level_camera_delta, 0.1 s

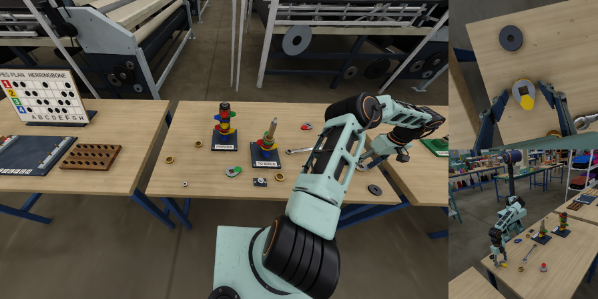R 664 616 393, 0 100 0, -100 0 -3, 79. Base. Camera 1487, 0 78 62, 100 0 0

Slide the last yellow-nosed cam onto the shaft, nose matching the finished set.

R500501500500500500472 B500500500
